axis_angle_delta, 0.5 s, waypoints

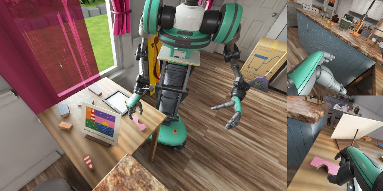R 423 -181 859, 23 28 -93, 80 -61 1, 35, tips 15 12 124, 15 81 126, 6 44 74, -10 40 66, -21 39 60. L 383 270 968, 41 -71 -57, -86 -51 2, 96, tips 15 12 123, 21 -106 124, 4 -106 125, -13 -107 122, -28 -104 102. Base. Camera 903 -26 1532, -69 -17 -70, -26 96 3

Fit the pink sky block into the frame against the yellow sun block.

right position: 0.2 -0.2 -3.8; rotation: -0.81 -0.12 -0.57 0.8; gripper: 3.5; thumb: 0.0 0.0 0.0; middle: 0.0 0.0 -0.1; ring: 0.0 0.0 -0.1; little: 0.0 0.0 0.0
left position: 0.0 0.0 0.0
base: 0.0 0.0 0.0
